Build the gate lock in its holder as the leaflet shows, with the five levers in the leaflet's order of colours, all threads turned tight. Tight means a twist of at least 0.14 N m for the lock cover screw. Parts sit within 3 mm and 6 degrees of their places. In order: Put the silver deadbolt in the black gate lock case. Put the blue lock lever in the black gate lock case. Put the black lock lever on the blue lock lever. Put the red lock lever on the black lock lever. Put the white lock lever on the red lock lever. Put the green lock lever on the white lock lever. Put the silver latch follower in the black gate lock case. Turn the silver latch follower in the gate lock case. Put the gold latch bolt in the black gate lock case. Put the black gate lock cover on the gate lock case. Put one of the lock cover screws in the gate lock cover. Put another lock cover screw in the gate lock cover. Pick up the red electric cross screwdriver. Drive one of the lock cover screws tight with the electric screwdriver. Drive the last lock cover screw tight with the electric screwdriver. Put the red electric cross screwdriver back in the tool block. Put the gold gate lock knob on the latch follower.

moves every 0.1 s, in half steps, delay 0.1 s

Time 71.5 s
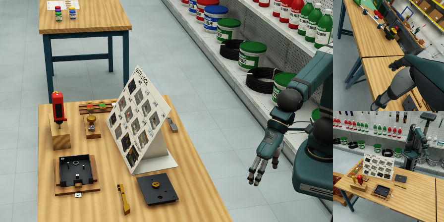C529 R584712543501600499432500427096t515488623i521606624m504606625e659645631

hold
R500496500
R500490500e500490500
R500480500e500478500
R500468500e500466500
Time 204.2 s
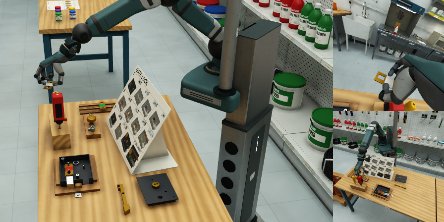C529 R398696645496594465400500510014t517526607i518565608m506544565e507615691

R544582409500484500500
R539596424500486500500
R535606435500488500500
R536610441498490501500
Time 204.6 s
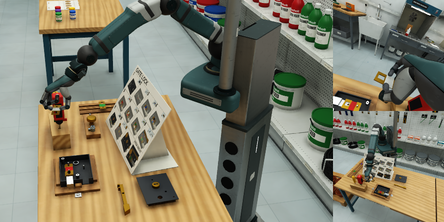C529 R408715624501594465400500496014t517526607i518565608m506544565e504624680

R535610444498490501500
R536610446500490500500
R534606448500490500500
R527586462500492500500
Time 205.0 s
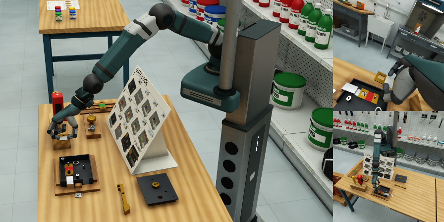C529 R415736613503594465401500490014t517526607i518565608m506544565e501633673

R518562475
R509540490
R503522497
R500510500
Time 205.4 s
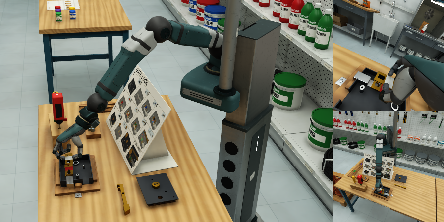C529 R419751607505594465401500486014t517526607i518565608m506544565e499643668

hold
hold
hold
R501508502493500509500
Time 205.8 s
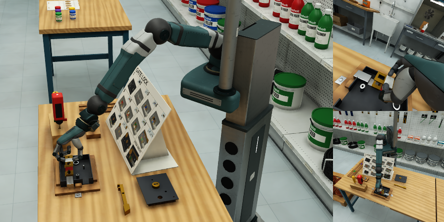C529 R419752607505594465401500486014t517526607i518565608m506544565e498644668

R501516502487502516500
R501520502487502516500
R500520500492500512500
R500514500496500506500
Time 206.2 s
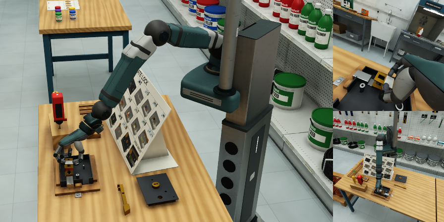C529 R418756607495591459401489487014t517526607i518565608m506544565e498646668

hold
R501502502
R501502502
R500502500
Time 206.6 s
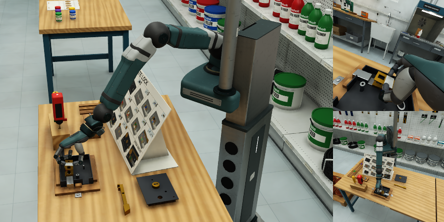C529 R418757607494590458402488488014t517526607i518565608m506544565e497647668

R499502498
hold
R502502499
hold
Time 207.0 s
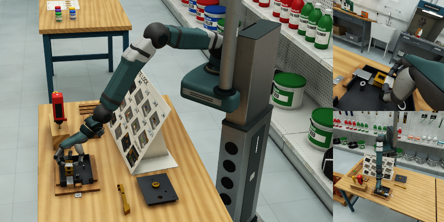C529 R418758607494590458402488487014t517526607i518565608m506544565e497648667

R501502502
R499506503
R499510503
R500510500
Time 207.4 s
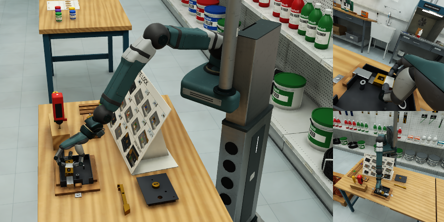C529 R418759607494590458402488487014t517526607i518565608m506544565e497649667

R500510500
hold
Rt499502498i501496499
hold
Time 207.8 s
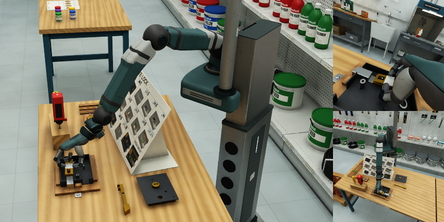C529 R418760607494590458402488488014t517526606i518565607m506544565e497650667

hold
hold
R500498500t499501500i500496499
Ri500497499m500500501
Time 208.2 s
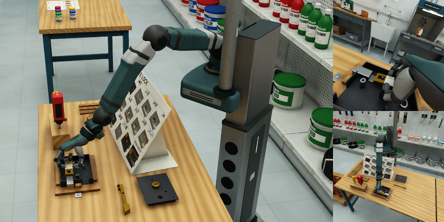C529 R418760607494590458402488488013t517527606i518565608m506544565e497650667

Rm500500502
R498498501t500500499
Rm500500502
hold
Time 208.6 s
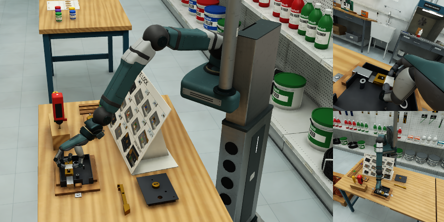C529 R418760607494590458402488488014t516526606i518565608m506544566e497650667

hold
R498500501
hold
R501502502
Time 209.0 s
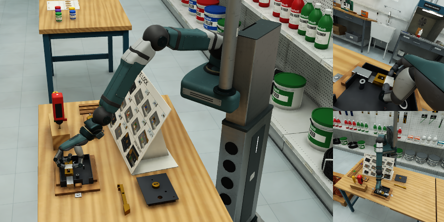C529 R417760607494590458402488488014t516526606i518565608m506544567e497650667

hold
hold
hold
R500500500
hold
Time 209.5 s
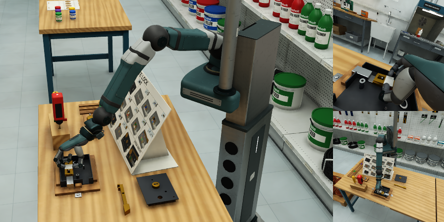C529 R418760607494590458402488488014t516526606i518565608m506544567e496650667

R502502499
R503502501
hold
hold
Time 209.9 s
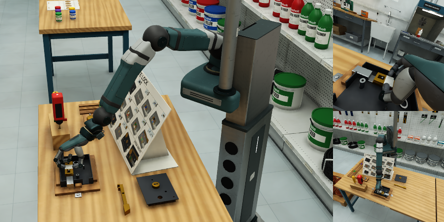C529 R418761607494590458402488488014t516526606i518565608m506544567e496651667

R500502500t500501500i500498499m500500501
Rt500501500i500499500m500500501
Rt500499500i500501500m500500499
Rt500496501i500504500m500500499
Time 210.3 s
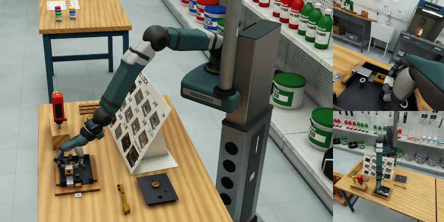C529 R418761607494590458402487487014t516526606i518565608m506544568e496651667

Rt500495501
Rt500498499
Rt500501499i499503501
Ri499503501
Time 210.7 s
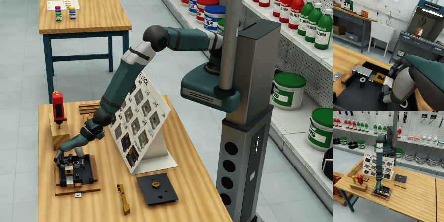C529 R418761607494590458402487488018t516523606i518567608m506544567e496651667

Ri499504501
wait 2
R500486500t499495500i498510500m500500503
R505470502i498511500m500499505
R523448512t500496501i499506500m500500505
R546434526i500499500m500500504
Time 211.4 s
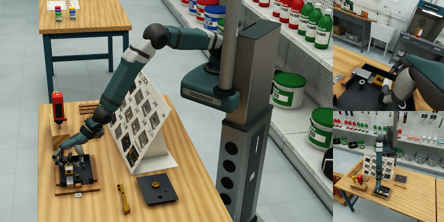C529 R419757608494590458402488488026t516520606i516578608m506544570e498644668

R567426541m500500503
R580426549
R586426553
R583428558500502496500
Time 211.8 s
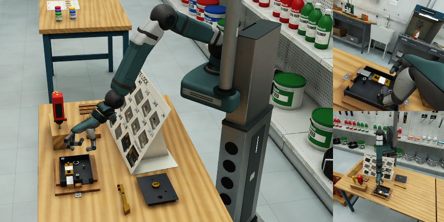C529 R431743616494590457402487488026t516519607i516576608m506544574e504629672

R565438575497516484500
R539452592494532470500
R503478603490550456500
R472502608488564446500
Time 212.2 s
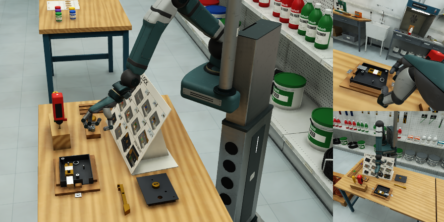C529 R444730631498589455400497499026t516519607i516575608m506544574e515611682

R455516608487572445500
R454518611488574446500
R460518615491576449500
R463518618492578451500
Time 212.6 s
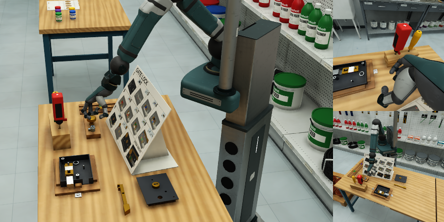C529 R438732652507583445418536544026t516519607i516575608m506544574e512610691

R468520618495580452500
R472520618497580453500
R479518620500580454500
R483518618503582455500
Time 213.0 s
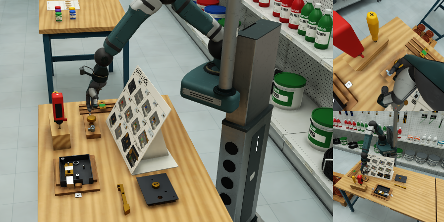C529 R431735676501579439471559575026t516519607i516575608m506544574e505615699

R489518616505582456500
R494520613508580457500
R500520611512578456500
R502520608514578457500
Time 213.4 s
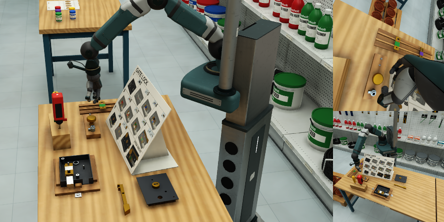C529 R429739700492582444536555575026t516519607i516575608m506544574e496624709

R508518605518576455500
R514518603520574455500
R516518598521568456500
R516518589522560460500
